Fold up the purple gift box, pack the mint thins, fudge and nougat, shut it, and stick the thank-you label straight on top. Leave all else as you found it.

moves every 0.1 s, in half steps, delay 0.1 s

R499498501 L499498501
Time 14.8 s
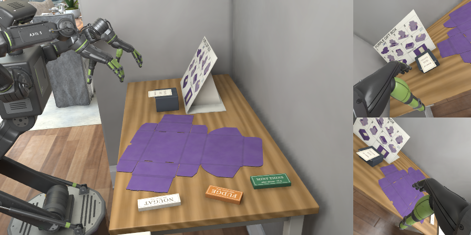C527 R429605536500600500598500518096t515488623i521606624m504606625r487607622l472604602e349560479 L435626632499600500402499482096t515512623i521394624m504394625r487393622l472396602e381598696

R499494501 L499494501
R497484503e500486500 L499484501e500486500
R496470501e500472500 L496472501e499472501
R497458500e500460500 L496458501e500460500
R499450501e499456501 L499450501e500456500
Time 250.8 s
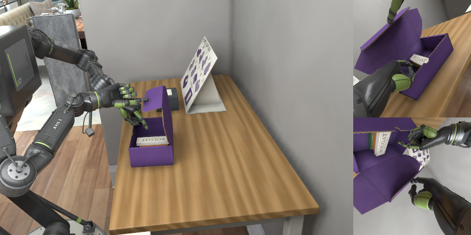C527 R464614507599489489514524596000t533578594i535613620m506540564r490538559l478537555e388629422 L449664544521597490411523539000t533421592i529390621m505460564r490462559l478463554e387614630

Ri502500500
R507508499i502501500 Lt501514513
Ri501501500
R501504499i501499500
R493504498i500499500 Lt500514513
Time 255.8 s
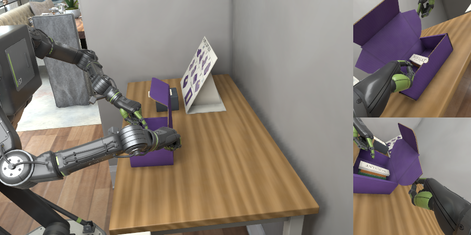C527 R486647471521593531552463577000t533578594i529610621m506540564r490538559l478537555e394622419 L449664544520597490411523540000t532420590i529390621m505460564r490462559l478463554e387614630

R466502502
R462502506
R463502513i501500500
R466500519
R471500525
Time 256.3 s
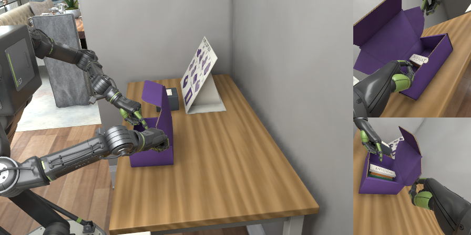C527 R476648472521593531552463577000t533578594i528610621m506540564r490538559l478537555e386624414 L449664544520597490411523540000t532420590i529390621m505460564r490462559l478463554e387614630

R477498528 Lt501509511
R480498531i503501500
R484498532i503502499
R490496532i504503499
R495496532 Lt501510510
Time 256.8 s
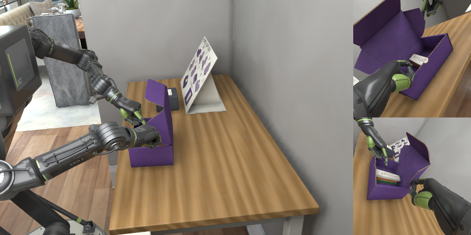C527 R471648479521593531552463577000t533578594i528608622m506540564r490538559l478537555e383625414 L449664544520597490411523540000t532420591i529390621m505460564r490462559l478463554e387614630

R499496531
R499496528i503503498 Lt502510511
R500496517i502504498
Ri502504498 Lt502511511
Lt501511511
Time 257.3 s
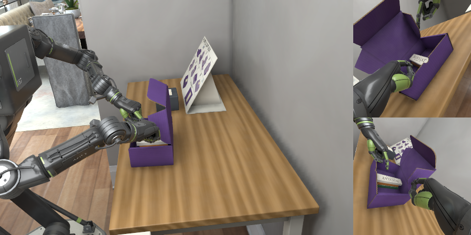C527 R470647485521593531552463577000t533578594i530609621m506540564r490538559l478537555e385627416 L449664544520597490411523539000t533420591i529390621m505460564r490462559l478463554e387614630

hold
R493498501i501503499 L494514503
R456498498499504501500 L494474506e511480506
R419500497497510503500i500503499 L498434516t501511511e514460517
R425500520494520506500 L511424545501502499500t500503503e495444538
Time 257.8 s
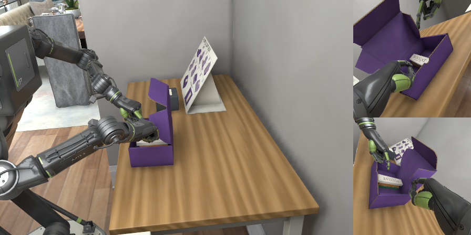C527 R467647485521593530553463576000t533578594i530611621m506540564r490538559l478537555e382627414 L449663545519598491411521540000t533425597i529390621m505460564r490462559l478463554e387612630

R450500546493530507500i499500500 L518444580499506496500t499494495e468436553
R468500562491536508500i499498501 L528466601497506494500t499492493e451434559
R476500565490538510500 L532478608499506496500
R479500562490538510500i499498501 L532484608499506496500
R478506558491536508500 L532484605499506496500
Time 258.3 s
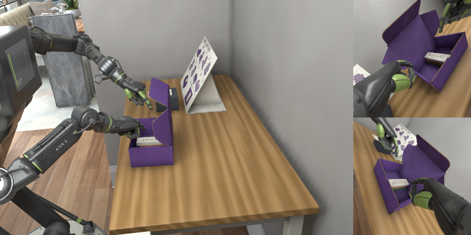C527 R453648496521596518574472561000t533578594i529611621m506540564r490538559l478537555e376635420 L455650565521597489413524543000t533423596i529390621m505460564r490462559l478463554e379596643

R479534545494530506500 L538486594497508497500
R482566531496522504500 L552486583497510497500
R490576515497510503500 L575490552499512496500
R497568503 L594494520500514497500
R500544497 L589498495500522497500
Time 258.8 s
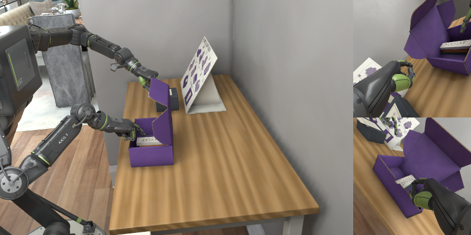C527 R449660506518598509588479543000t533578594i529610622m506540564r490538559l478537555e373645436 L469647589524596485418528549000t533422595i529390621m505460564r490462559l478463554e376587647

L568500481497530494500e556542460
L544504474493534493500e540554461
L525506471492536491500
L516504471493532490500
Rt500494507 L510504476496526493500
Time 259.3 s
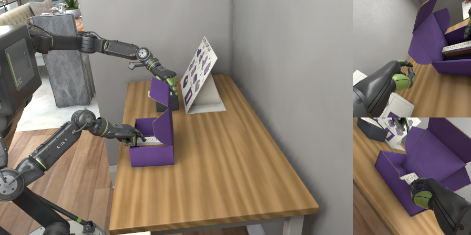C527 R449664507520597511587478543000t533583588i529610622m506540564r490538559l478537555e370645436 L485648584522594475435534568000t533422595i529390621m505460564r490462559l478463554e390596637

Rt499494508 L506502483499516496500
Rt499493509 L502498493499506499500
Rt499492510
L500500500500500500500
Rt500491511 L501500499
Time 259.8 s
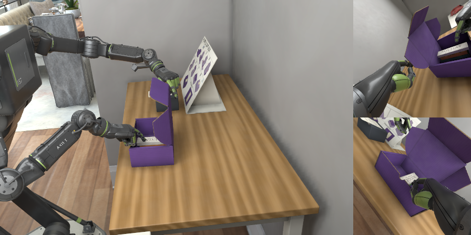C527 R449663507520597511587477543000t532582589i529610622m506540564r490538559l478537555e370645436 L486648581522593469445538575000t533422595i529390621m505460564r490462559l478463554e393600633

R500516494t500490512
Rt501489512
Rt501489513
Rt501488513
Rt500488513 L503498497
Rt500488514
Rt500487514
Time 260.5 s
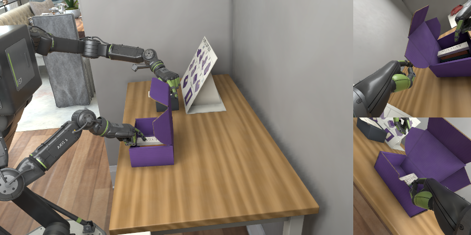C527 R449663507520597511587477543000t533580591i529610622m506540564r490538559l478537555e371645436 L487648581522593469445538575000t533422595i529390621m505460564r490462559l478463554e394601632

Rt500487514
Rt500487514
Rt500486515 L494498497
L482498498
Rt500485515 L467500501
Rt500485515 L465502501
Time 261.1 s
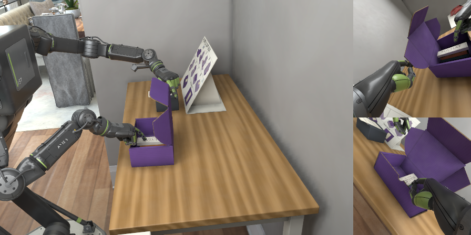C527 R450663507520597511587477543000t533579593i529610622m506540564r490538559l478537555e371645436 L485648580522593469445538575000t533422595i529390621m505460564r490462559l478463554e393600633

L466502497
Rt500485515 L465502492
L463504488
Rt500485515 L464502482
Rt500485514 L466502477
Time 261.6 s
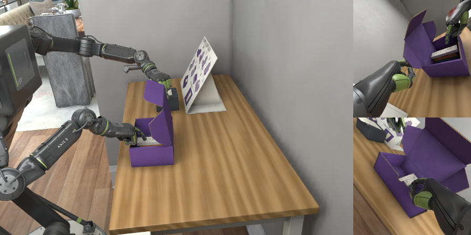C527 R450662507520597511587477543000t533579594i529610622m506540564r490538559l478537555e371645436 L476649580522593470445538574000t533422595i528390621m505460564r490462559l478463554e385600639

L474500473
L479500470e497490506
Rt499485514 L485498467
L488496464i502498499
L492496463i503497499
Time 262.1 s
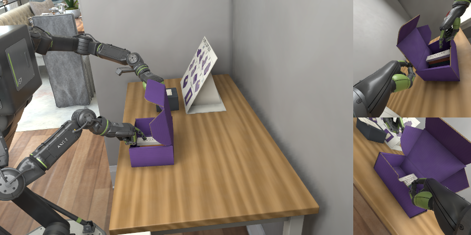C527 R450662507520597511587477543000t533578595i529610622m506540564r490538559l478537555e371645436 L470650574522593469445538574000t533422595i527392622m505460564r490462559l478463554e382598641

Rt500484514 L498496466
L502496468
L502496473i502496499
L502496484
Rt499485513
